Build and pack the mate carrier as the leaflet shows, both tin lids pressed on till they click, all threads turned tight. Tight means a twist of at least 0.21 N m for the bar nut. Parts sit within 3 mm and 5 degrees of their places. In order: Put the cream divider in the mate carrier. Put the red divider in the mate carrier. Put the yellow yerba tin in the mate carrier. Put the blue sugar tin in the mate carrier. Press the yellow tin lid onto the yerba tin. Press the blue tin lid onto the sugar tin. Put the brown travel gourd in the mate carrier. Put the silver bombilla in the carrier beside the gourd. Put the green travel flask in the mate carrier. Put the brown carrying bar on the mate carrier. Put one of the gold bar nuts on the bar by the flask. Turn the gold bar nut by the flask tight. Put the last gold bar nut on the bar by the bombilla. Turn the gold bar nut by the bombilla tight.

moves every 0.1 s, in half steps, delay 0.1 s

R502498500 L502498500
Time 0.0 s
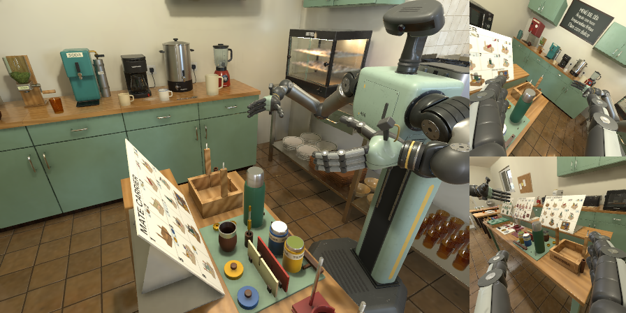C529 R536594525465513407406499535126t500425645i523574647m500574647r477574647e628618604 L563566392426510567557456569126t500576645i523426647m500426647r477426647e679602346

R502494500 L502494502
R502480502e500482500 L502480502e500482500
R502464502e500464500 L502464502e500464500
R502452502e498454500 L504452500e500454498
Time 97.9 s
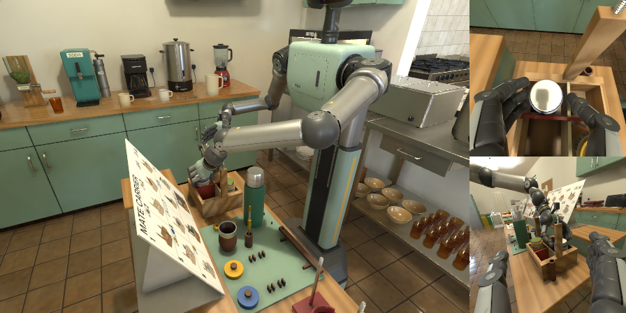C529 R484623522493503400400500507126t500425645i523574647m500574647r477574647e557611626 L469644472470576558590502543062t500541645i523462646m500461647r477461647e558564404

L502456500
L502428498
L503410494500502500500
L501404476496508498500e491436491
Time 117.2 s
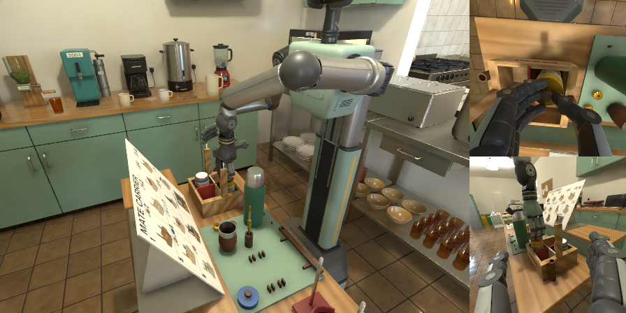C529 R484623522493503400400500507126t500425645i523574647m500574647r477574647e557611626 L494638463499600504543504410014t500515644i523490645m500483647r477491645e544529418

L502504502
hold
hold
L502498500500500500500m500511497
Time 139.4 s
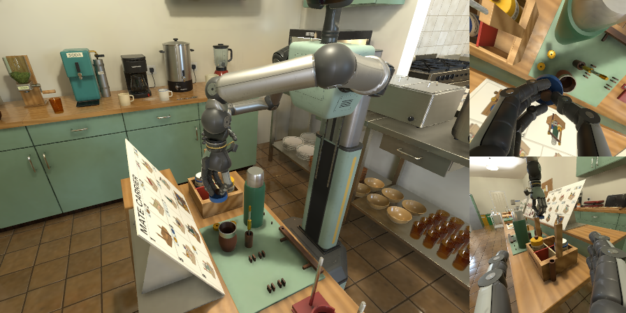C529 R484623522493503400400500507126t500425645i523574647m500574647r477574647e557611626 L487617419500600500575500434013t500513645i523495644m500482648r477494644e555522407

L467458598502506500500e457464565
L467460598502506500500e457474567
L465464599e458478573
L465472601500504500500e459476583
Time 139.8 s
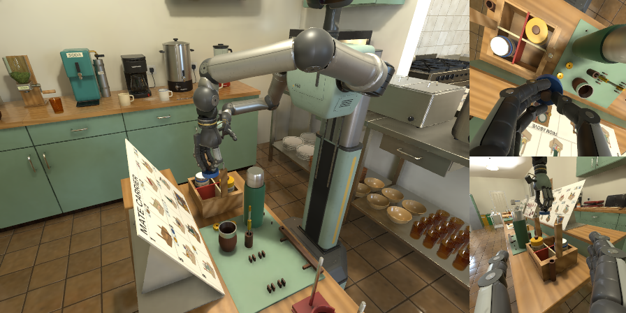C529 R484623522493503400400500507126t500425645i523574647m500574647r477574647e557611626 L479608441501600500572500431013t500513645i523495644m500482648r477494644e546515421

L463478601500506502500
L465492603500506502500
L467508598500504500500
L474544575500504500500
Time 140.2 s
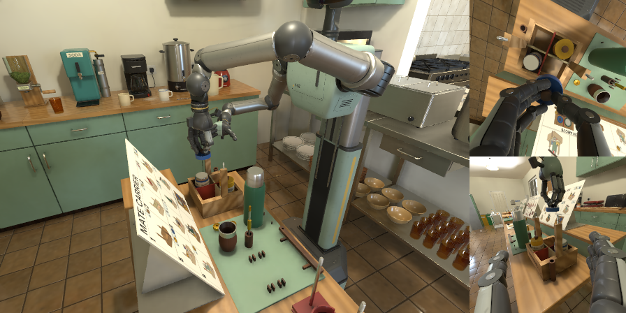C529 R484623522493503400400500507126t500425645i523574647m500574647r477574647e557611626 L471605461500600500570500428013t500513645i523495644m500482648r477494644e540513435

L482578552
L491596525
L499594506
L504572498
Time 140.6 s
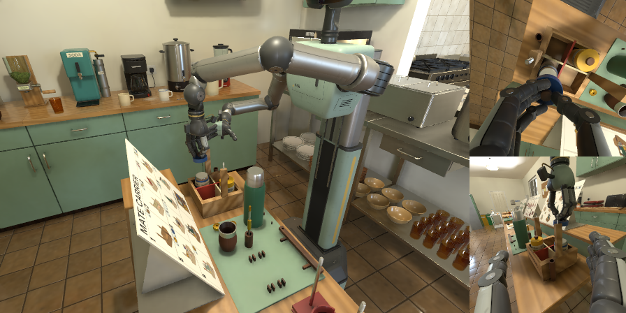C529 R484623522493503400400500507126t500425645i523574647m500574647r477574647e557611626 L466622473501600500568499427013t500513645i523495644m500482648r477494644e532528446

L504546500
L504522500
L504506500
hold
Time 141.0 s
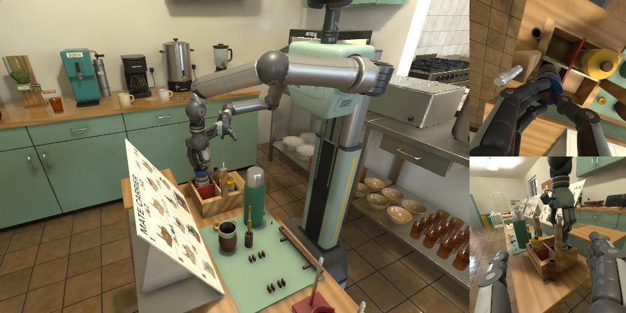C529 R484623522493503400400500507126t500425645i523574647m500574647r477574647e557611626 L467631473501600500568500427013t500513645i523495644m500482648r477494644e531532446

hold
hold
L502498500
hold
Lt500492497i500499500m500519492
